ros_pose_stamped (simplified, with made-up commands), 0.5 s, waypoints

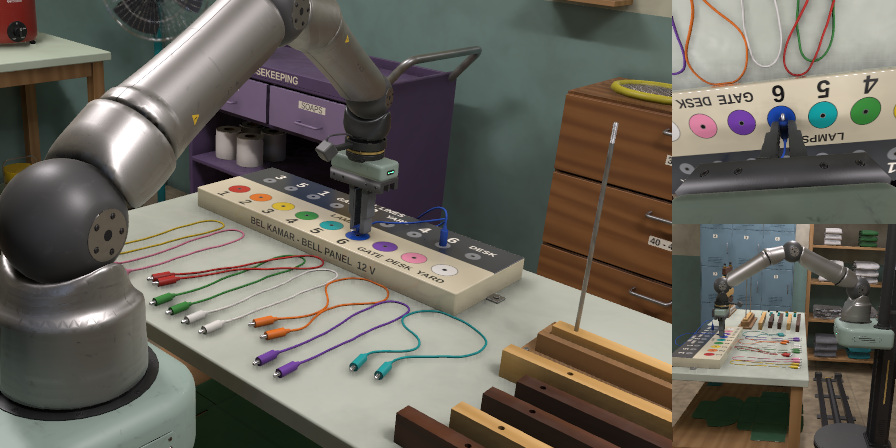R 685 168 58, 0 -1 -100, 2 100 -1, 11. Camera -323 -643 573, 70 60 -37, 67 -74 6
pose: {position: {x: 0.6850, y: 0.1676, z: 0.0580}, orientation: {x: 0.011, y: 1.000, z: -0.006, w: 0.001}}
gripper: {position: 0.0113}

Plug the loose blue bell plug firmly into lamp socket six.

pose: {position: {x: 0.6466, y: 0.1553, z: 0.1410}, orientation: {x: 0.011, y: 1.000, z: -0.006, w: 0.001}}
gripper: {position: 0.0001}
